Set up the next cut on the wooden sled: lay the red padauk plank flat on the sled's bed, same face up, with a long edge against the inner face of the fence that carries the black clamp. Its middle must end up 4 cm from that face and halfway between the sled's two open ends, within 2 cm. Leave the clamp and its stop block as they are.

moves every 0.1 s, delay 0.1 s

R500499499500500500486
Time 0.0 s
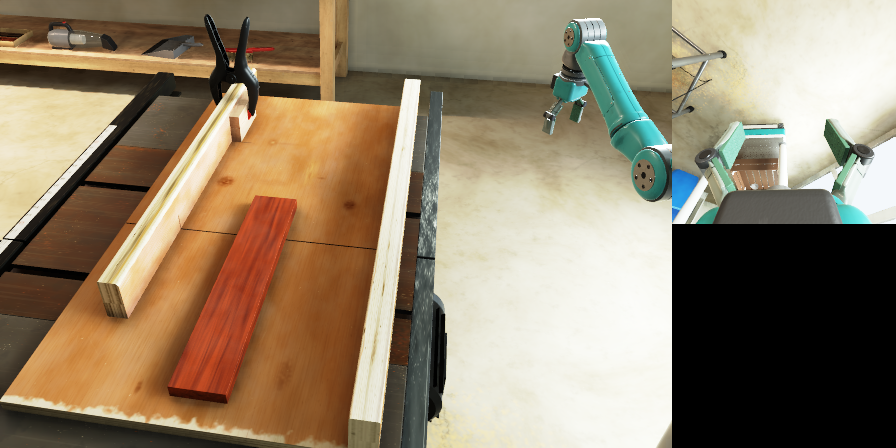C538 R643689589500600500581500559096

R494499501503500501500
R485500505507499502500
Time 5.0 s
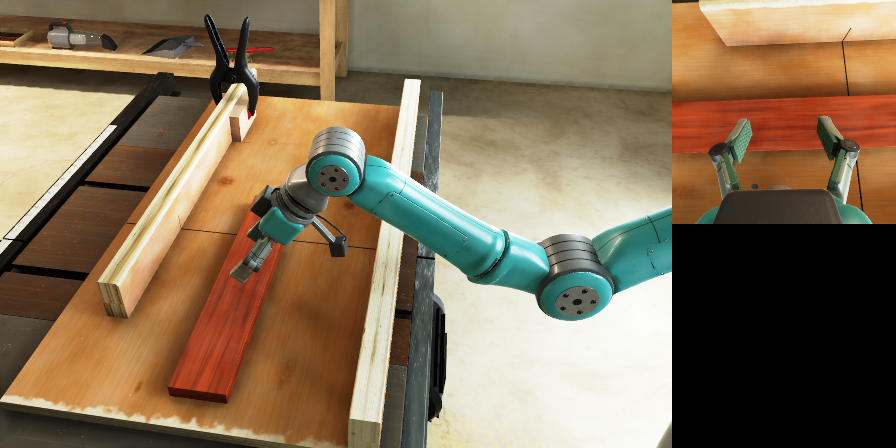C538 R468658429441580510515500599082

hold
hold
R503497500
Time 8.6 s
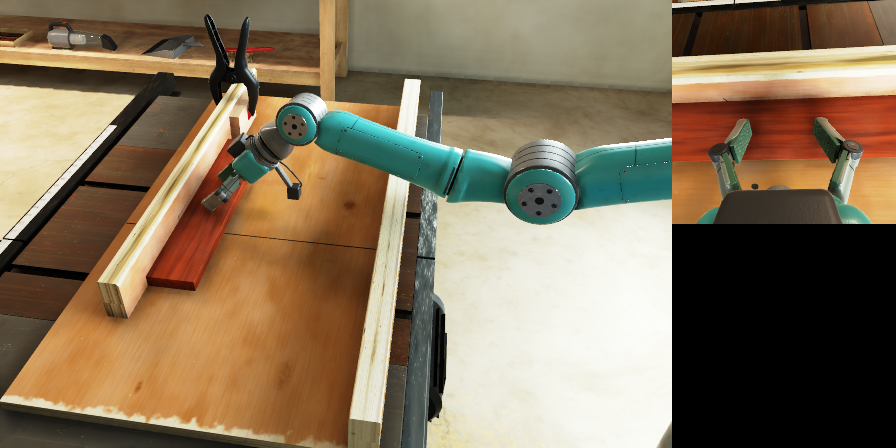C538 R446664483429569509515502599082

R501491501
R504477500
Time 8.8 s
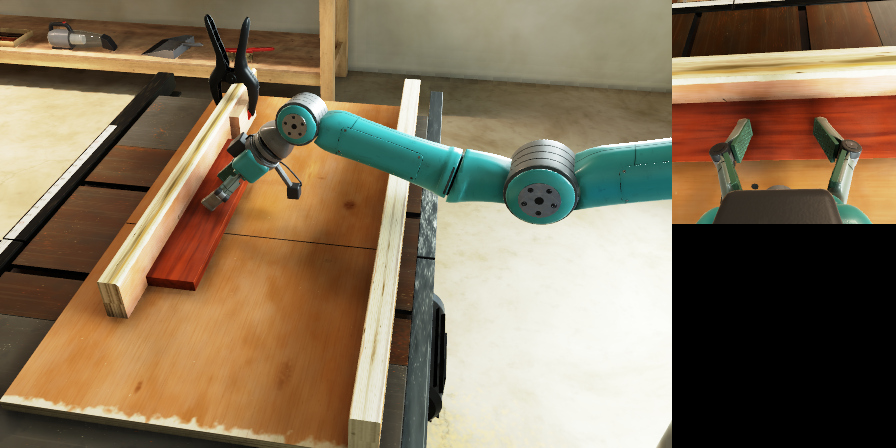C538 R446662483429569511515501599086

R510465497501500500500
R519463494
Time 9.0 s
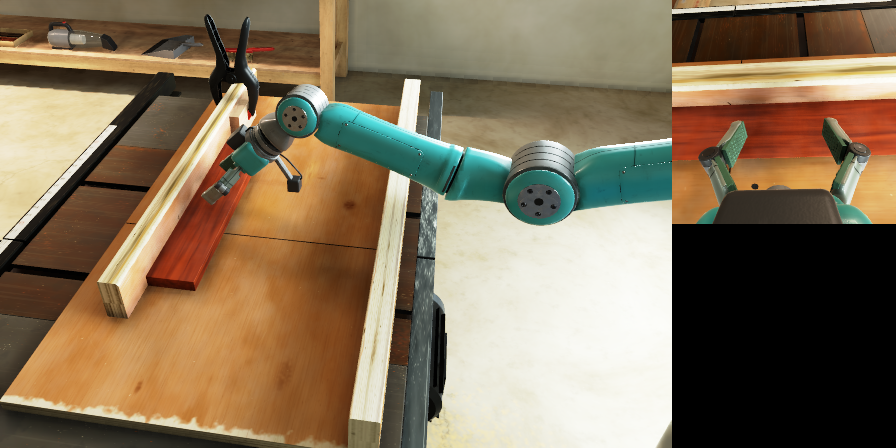C538 R449654482429569511515500599096

R527465492
R529467491
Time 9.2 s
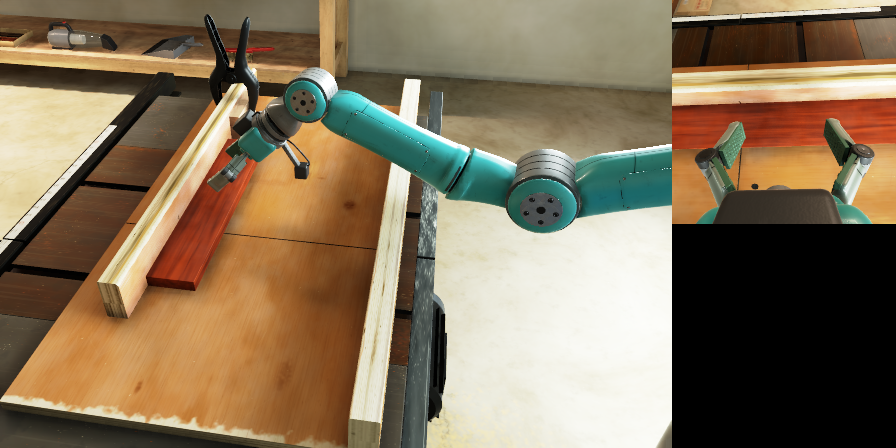C538 R453649481429569511515500599096

R527470492
R521477494
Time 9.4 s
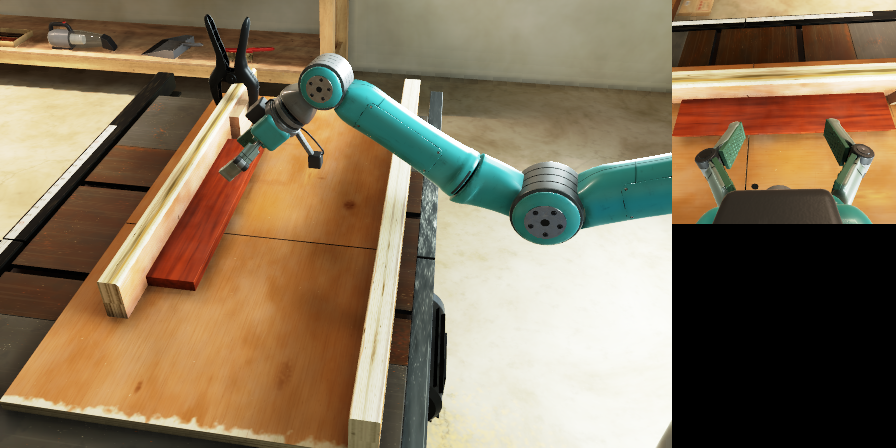C538 R459643479428569511515500599096

R515485496
R508491497
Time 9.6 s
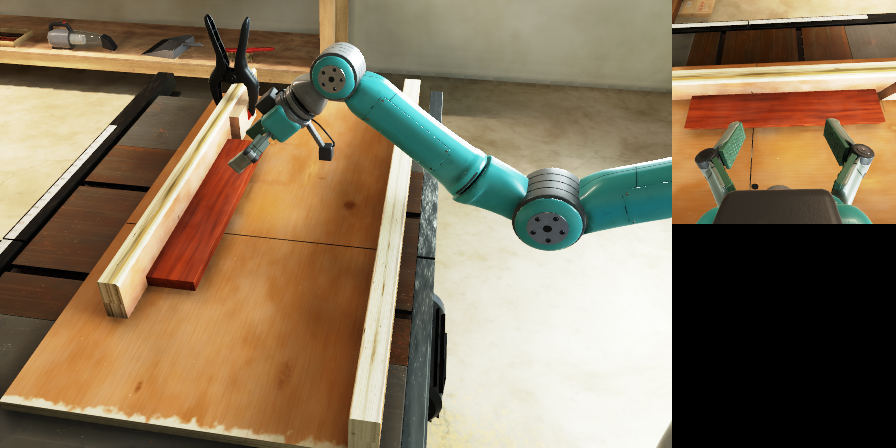C538 R462639478429569511515500599096

hold
hold
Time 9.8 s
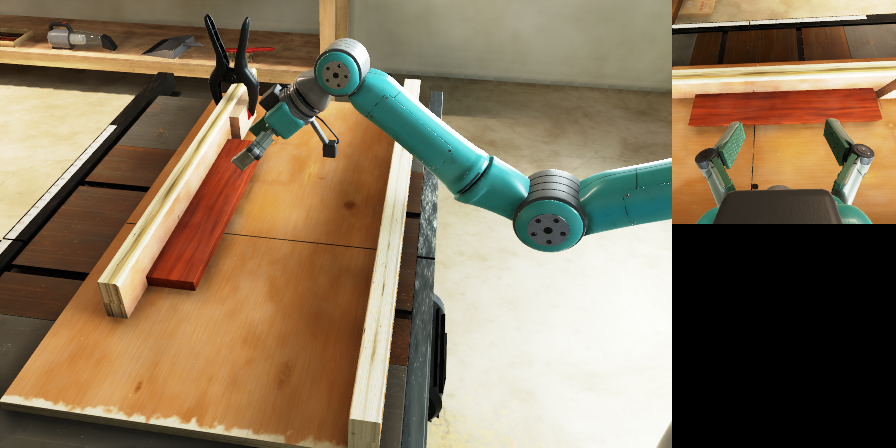C538 R463639478429569511515500599096

hold
R502498500
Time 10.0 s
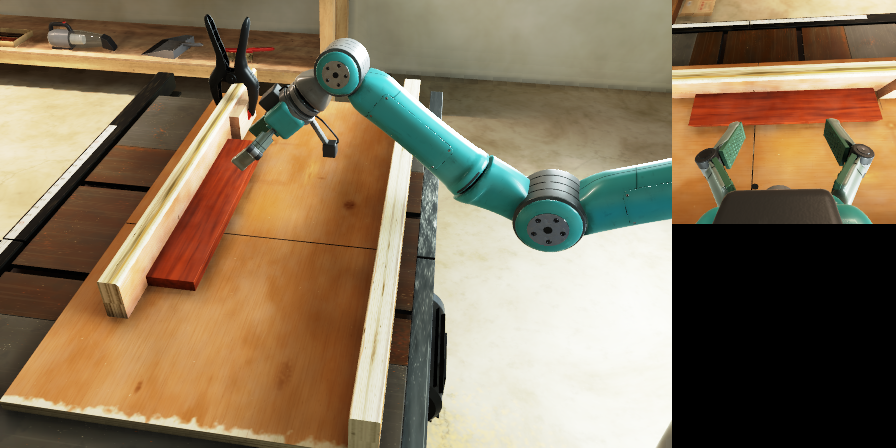C538 R463639478429569511515500599096

hold
hold
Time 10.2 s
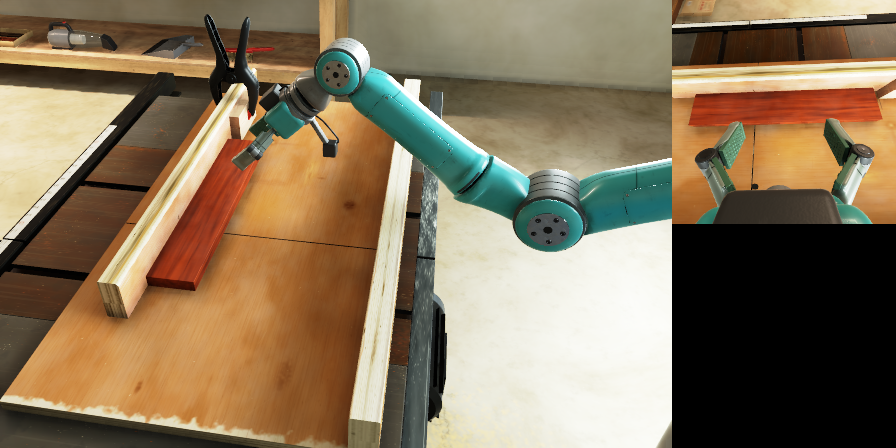C538 R463639478429569511515500599096

hold
hold
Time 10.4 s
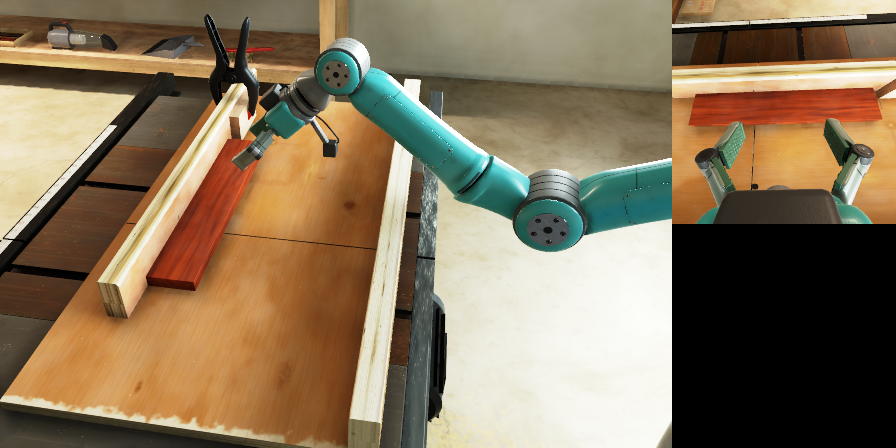C538 R463639478429569511515500599096

hold
hold
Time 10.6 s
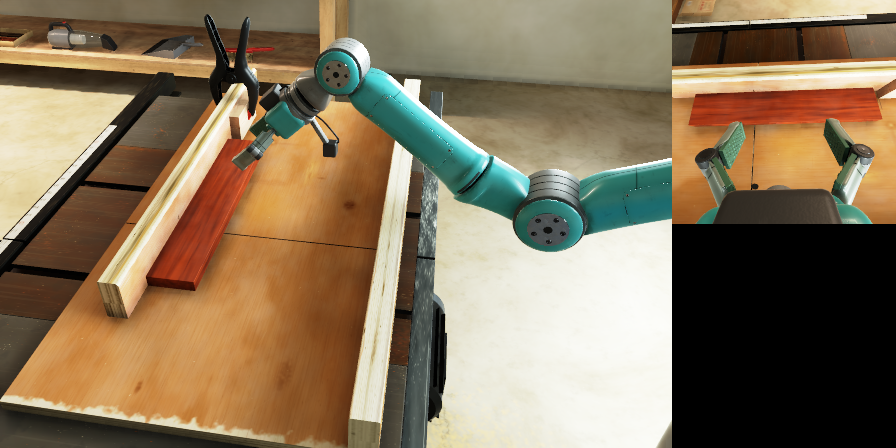C538 R463639478429569511515500599096

done
